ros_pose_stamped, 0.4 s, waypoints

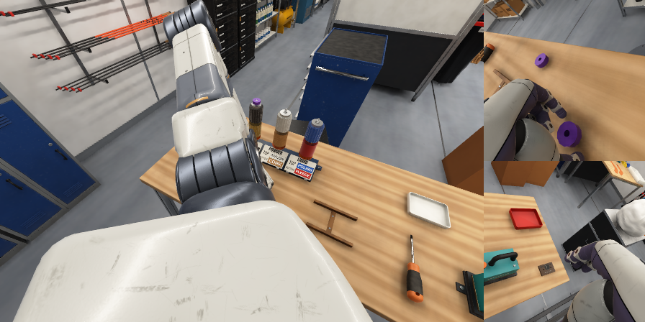R 610 -135 455, 0 0 -100, 100 0 0, 96, tips 15 -12 123, 21 106 124, 4 106 125, -13 107 122, -28 104 102. L 186 422 17, 0 0 -100, -34 94 0, 31, tips 15 -15 124, 15 -79 125, 7 -43 74, -10 -40 66, -22 -39 60. Base. Head 79 49. Camera 65 76 649, 13 64 -76, 98 -20 0
right_pose: {position: {x: 0.6104, y: -0.1347, z: 0.4552}, orientation: {x: 0.707, y: 0.707, z: 0.000, w: 0.000}}
right_gripper: {position: 0.0960}
right_thumb: {thumb_x: 0.0149, thumb_y: -0.0120, thumb_z: 0.1231}
right_index: {index_x: 0.0211, index_y: 0.1056, index_z: 0.1242}
right_middle: {middle_x: 0.0039, middle_y: 0.1063, middle_z: 0.1253}
right_ring: {ring_x: -0.0125, ring_y: 0.1067, ring_z: 0.1216}
right_little: {little_x: -0.0281, little_y: 0.1044, little_z: 0.1022}
left_pose: {position: {x: 0.1857, y: 0.4215, z: 0.0170}, orientation: {x: 0.172, y: -0.985, z: 0.001, w: 0.001}}
left_gripper: {position: 0.0310}
left_thumb: {thumb_x: 0.0151, thumb_y: -0.0149, thumb_z: 0.1244}
left_index: {index_x: 0.0146, index_y: -0.0786, index_z: 0.1250}
left_middle: {middle_x: 0.0066, middle_y: -0.0432, middle_z: 0.0738}
left_ring: {ring_x: -0.0096, ring_y: -0.0401, ring_z: 0.0657}
left_little: {little_x: -0.0217, little_y: -0.0389, little_z: 0.0597}
base: {forward: 0.0000, left: 0.0000, turn_left: 0.000}
head: {pan: 1.374, tilt: 0.862}

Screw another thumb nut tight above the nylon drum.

right_pose: {position: {x: 0.6104, y: -0.1344, z: 0.4552}, orientation: {x: 0.707, y: 0.707, z: 0.000, w: 0.000}}
left_pose: {position: {x: 0.1857, y: 0.4218, z: 0.0172}, orientation: {x: 0.173, y: -0.985, z: 0.002, w: -0.001}}
left_gripper: {position: 0.0237}
left_thumb: {thumb_x: 0.0151, thumb_y: -0.0199, thumb_z: 0.1244}
left_index: {index_x: 0.0146, index_y: -0.0736, index_z: 0.1250}
left_middle: {middle_x: 0.0066, middle_y: -0.0432, middle_z: 0.0739}
left_ring: {ring_x: -0.0096, ring_y: -0.0402, ring_z: 0.0657}
left_little: {little_x: -0.0216, little_y: -0.0388, little_z: 0.0597}
head: {pan: 1.371, tilt: 0.862}
